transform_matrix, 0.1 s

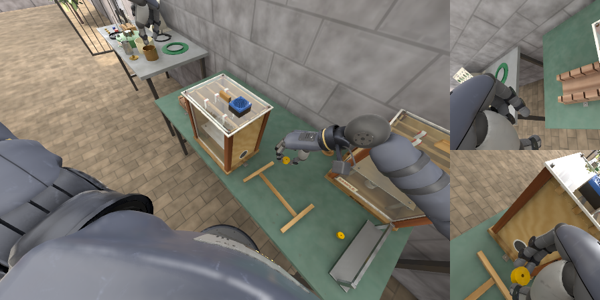R 429 -77 976, 0 1 -100, 19 98 1, 17, tips 15 28 124, 24 60 125, 7 60 125, -10 42 57, -22 42 51. L 549 439 1224, 0 32 -95, -100 0 0, 16, tips 15 -25 124, 16 -68 126, 6 -43 74, -10 -40 66, -21 -39 59. Base. Head 21 56. Camera 116 25 1418, 52 20 -83, 36 -93 0
right matrix: -0.981 0.193 -0.004 0.429 0.192 0.981 0.010 -0.077 0.006 0.009 -1.000 0.976; gripper: 0.017; thumb: 0.015 0.028 0.124; index: 0.024 0.060 0.125; middle: 0.007 0.060 0.125; ring: -0.010 0.042 0.057; little: -0.022 0.042 0.051
left matrix: -0.001 -1.000 0.004 0.549 -0.949 0.002 0.316 0.439 -0.316 -0.003 -0.949 1.224; gripper: 0.016; thumb: 0.015 -0.025 0.124; index: 0.016 -0.068 0.126; middle: 0.006 -0.043 0.074; ring: -0.010 -0.040 0.066; little: -0.021 -0.039 0.059
base: 0.000 0.000 0.000
head: 0.365 0.985

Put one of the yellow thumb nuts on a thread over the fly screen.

right matrix: -0.990 0.141 -0.004 0.449 0.141 0.990 0.010 -0.050 0.006 0.009 -1.000 1.016; gripper: 0.002; thumb: 0.016 0.036 0.123; index: 0.023 0.056 0.124; middle: 0.006 0.057 0.124; ring: -0.011 0.042 0.057; little: -0.021 0.041 0.052
left matrix: -0.001 -1.000 0.003 0.549 -0.949 0.002 0.315 0.440 -0.315 -0.003 -0.949 1.224; index: 0.015 -0.068 0.126; middle: 0.006 -0.043 0.073; little: -0.021 -0.039 0.060
head: 0.363 0.984
